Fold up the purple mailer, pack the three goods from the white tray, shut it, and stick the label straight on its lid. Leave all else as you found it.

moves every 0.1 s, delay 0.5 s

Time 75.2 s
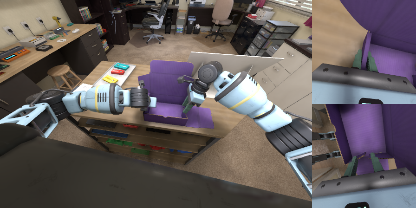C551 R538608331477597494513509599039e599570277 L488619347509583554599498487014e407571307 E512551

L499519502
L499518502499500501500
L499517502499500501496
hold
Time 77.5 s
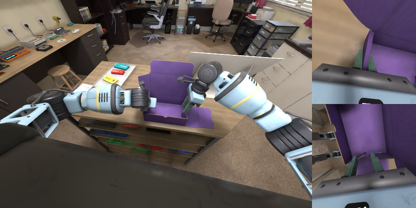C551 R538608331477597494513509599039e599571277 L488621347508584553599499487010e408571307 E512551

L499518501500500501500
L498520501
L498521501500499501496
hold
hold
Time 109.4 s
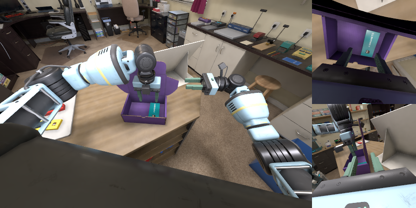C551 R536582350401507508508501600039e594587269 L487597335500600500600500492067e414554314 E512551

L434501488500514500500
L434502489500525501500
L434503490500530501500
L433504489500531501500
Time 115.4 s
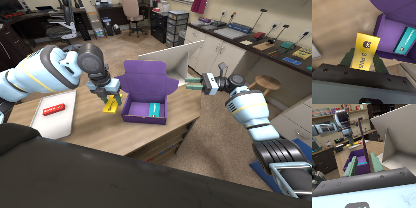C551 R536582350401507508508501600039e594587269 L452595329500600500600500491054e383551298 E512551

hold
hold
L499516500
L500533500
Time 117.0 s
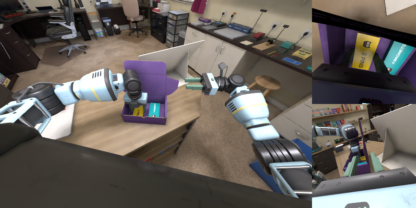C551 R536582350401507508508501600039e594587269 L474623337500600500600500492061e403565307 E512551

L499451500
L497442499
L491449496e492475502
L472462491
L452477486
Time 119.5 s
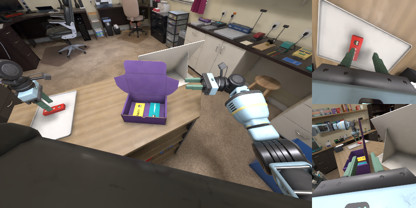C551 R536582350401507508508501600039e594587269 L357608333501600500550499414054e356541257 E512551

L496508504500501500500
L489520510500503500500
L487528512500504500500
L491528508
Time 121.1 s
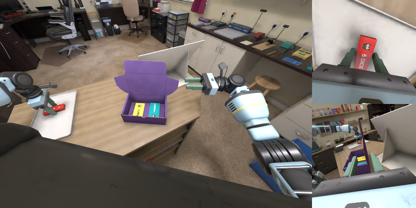C551 R536582350401507508508501600039e594587269 L352623338500600500546500411054e358547264 E512551

hold
hold
L500500500500500500492
hold
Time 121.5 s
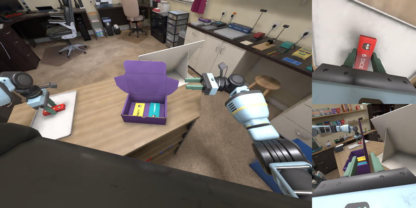C551 R536582350401507508508501600039e594587269 L352623338500600500545500411039e358547264 E512551

hold
L504481499500499500500
L511463498500498500500
L529461496500491500500
L549469494500483499500
L562474493500479500500
L566477492499479500500
L568480491499479499500
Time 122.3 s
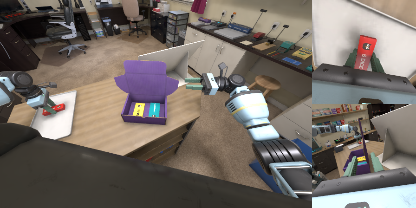C551 R536582350401507508508501600039e594587269 L352620337500600499546500411039e358546263 E512551

L567482491500478499500
L568485491500478499500
L569488491499478499500e513509529
L571491492499478499500
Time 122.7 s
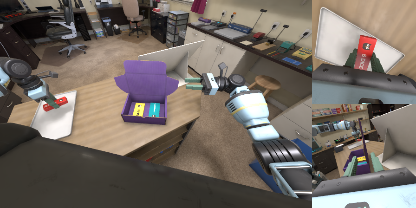C551 R536582350401507508508501600039e594587269 L370606336500600500563501422039e357543260 E512551

L571493492500478499500
L570496492500477499500
L570497494500478499500
L567499499499484500500e541513545
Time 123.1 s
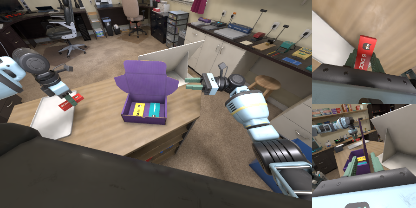C551 R536582350401507508508501600039e594587269 L402597331500600500586500449039e360546269 E512551

L566502504500491500500e547511544
L566504509500496500500e552511541
L562507512e553511535
L551512517e545509525
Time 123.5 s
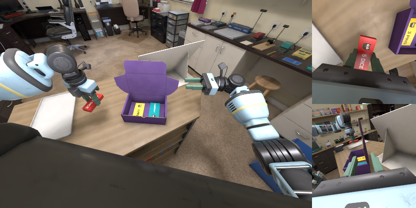C551 R536582350401507508508501600039e594587269 L433595328500600500598500480039e373553287 E512551

L536516519
L519512513
L506505505
hold
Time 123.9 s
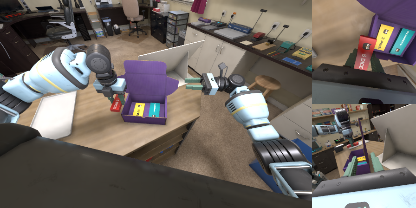C551 R536582350401507508508501600039e594587269 L458596330499600499600500492039e388556301 E512551

hold
hold
hold
L500515501
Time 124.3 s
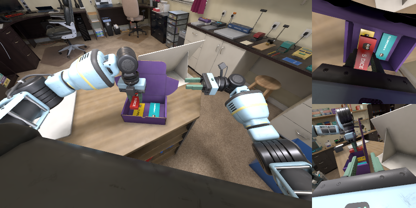C551 R536582350401507508508501600039e594587269 L474601336499600499600500492039e404559309 E512551

L501530502
L501537502
L501535502500501499500
L501527501
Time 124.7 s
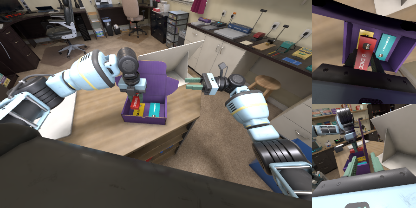C551 R536582350401507508508501600039e594587269 L474601337500600500600500492039e404560309 E512551

L501518500501500500510
L501510501501500500504
L500506500500500500510
hold
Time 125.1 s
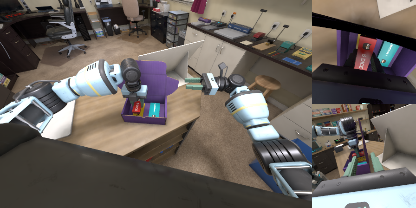C551 R536582350401507508508501600039e594587269 L475613337500600499600500492039e404564308 E512551

L500500500
hold
hold
hold
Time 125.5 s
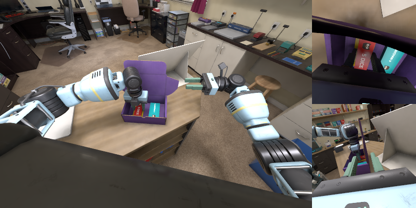C551 R536582350401507508508501600039e594587269 L475620337500600500600500491049e404568307 E512551

L500476500
L499453500e498477507
L495445500501502499500
L488453500503505496500
L475464504510516488500
L462475505517528480500
R497500500 L457482504519531477500
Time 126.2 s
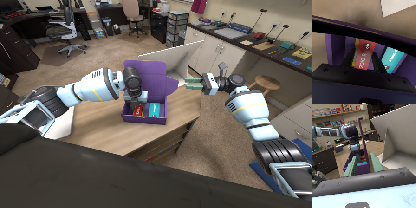C551 R536582350401507508508501600039e594587269 L475613337500600500600500492049e404564308 E512551

R495499500 L460485503518528478500
R493500501500500500497 L465486504516527480500
R487500501 L471487508515525481500
R481500501 L476489512515523482500
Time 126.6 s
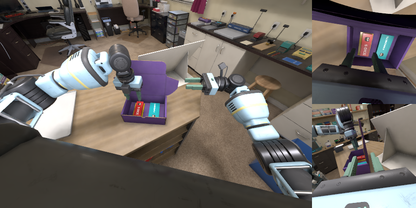C551 R536582350401507508508501600039e594587269 L467595338514599509596489474049e386558299 E512551

R478501502500501500494 L478491514515522483500
R477501502 L483491519515523483500e497508492
R477500502 L489492523515523483500e509526507
R476500503501500500500 L492493525516524482505e519540517
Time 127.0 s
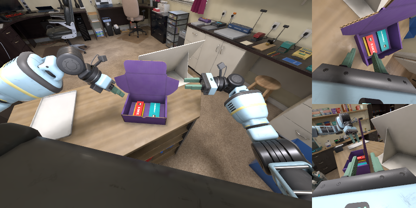C551 R533582350401507508508501600037e593588270 L451589340550585520570474434049e365553277 E512551

R477500502 L492494525515523483500e526538524
R478500501 L494495525514521484500e533531531
R479499501 L496494525514521484500e538521537
R483501502500500500485 L503496527510516488500
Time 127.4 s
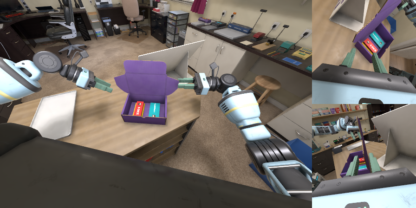C551 R524582351401507509509501600030e588589271 L443584347575564516538477410049e364557273 E512551

R490501501 L514498534505508495500
R497499500500500500473 L526498530
R500500500 L535499514
L530499503
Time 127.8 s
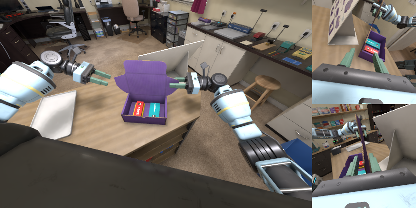C551 R514582352401507509509499600030e583590272 L439582358591541499503493400054e377570286 E512551

L514500499
L503500500
hold
hold
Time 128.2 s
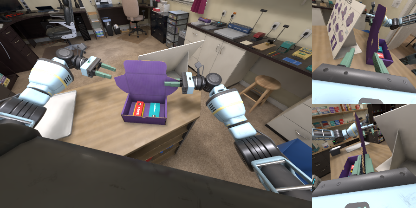C551 R510582352401507509509500600003e582589273 L444581369594533491491500400054e390570297 E512551

hold
L500501484498500500500
L501501469497499500500
L505500467e474506475
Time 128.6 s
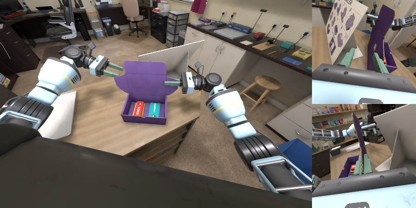C551 R510582352401507509509499600002e582589273 L452581370594534492491500400054e392571298 E512551

L513499474499500500500e483502483
R500500501 L521500482
L525501488
L525500492
L523500496500500500496
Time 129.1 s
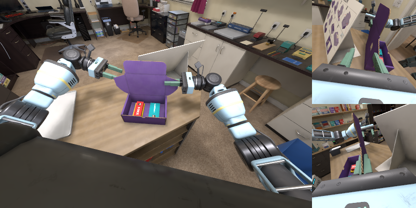C551 R510582352401507508508500600003e582589273 L452581362594534492493497400054e384574291 E512551

L522500499
L520500502500500500475
L514500502
L505500502500500500464
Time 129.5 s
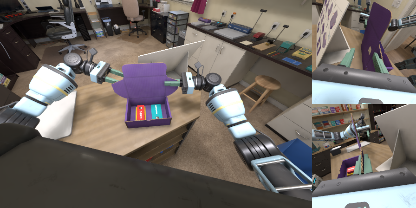C551 R510582352401507507507500600003e582589273 L461581355594534492492497400054e383576289 E512551

hold
L502500501
hold
hold
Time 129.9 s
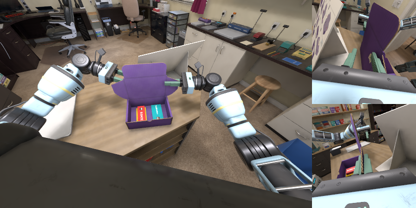C551 R510582352401507508508500600003e582589273 L470581355594534491492497400029e387577291 E512551

hold
L488495503
R498500500500501500511 L475491506
L467489507
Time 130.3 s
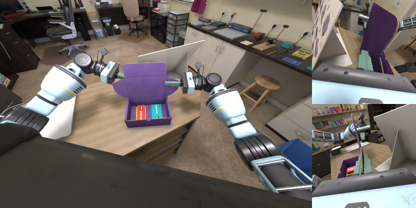C551 R511582352401507508508500600003e582589273 L470581355594534491491497400000e387577292 E512551

R499500500 L466491506500500500510e489488497
R498500500500500500500 L465498506500499500500
R496501501 L466506505501499500521
R494501501 L468511505
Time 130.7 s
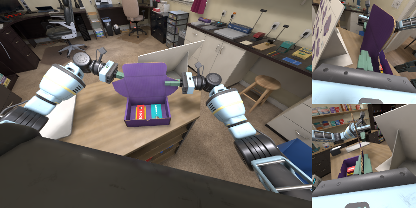C551 R510582352401507508508500600005e582589273 L465579356594534491492497400000e386576291 E512551

R493500501500500500493 L472510506501499500511
R496500500 L484507505
R499500500500500500492 L494503504500500500511
L500501504
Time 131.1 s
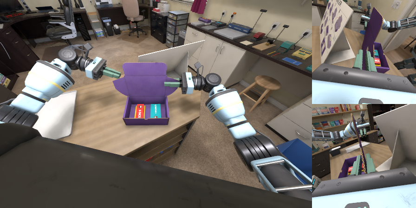C551 R510582352401507509509500600014e582590273 L452578358594534492493497400017e382573290 E512551

L501501504500500500511
L501500504
L500500504
hold
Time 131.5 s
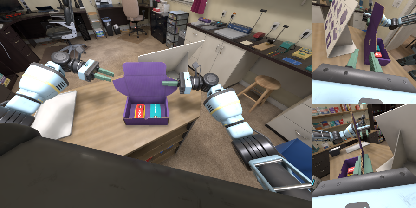C551 R508582352401507508508500600004e580590273 L443581360594534493494498400039e381573288 E512551

hold
hold
hold
hold
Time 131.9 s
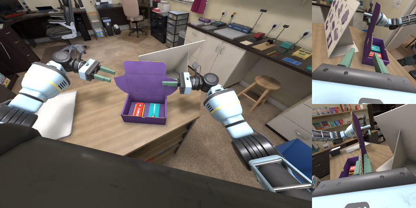C551 R507582352401507508508500600003e580590273 L443581362594534493493498400054e383573290 E512551

hold
R500499499
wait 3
L506499512
L513499520501501500500
L520500511
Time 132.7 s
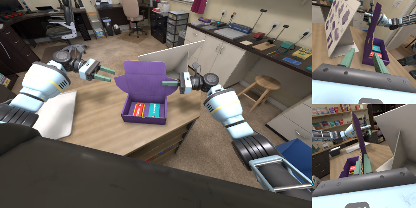C551 R507582352401507509509500600002e580590273 L443582362594534493493498400054e383572290 E512551

L520500495
L513500481e485505485
L505500474
L504500475
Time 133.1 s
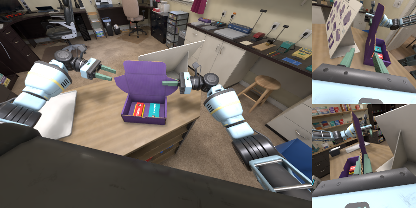C551 R507582352401507509509500600002e580590273 L446581367594534493493499400054e388572295 E512551

L507500480500500500500
L511500485
R499500502 L513500489
L510500494
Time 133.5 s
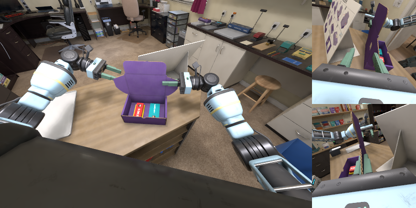C551 R508582352401507507507500600003e580589273 L451581361594534493493499400054e384574290 E512551

hold
hold
L501500500
L501500499
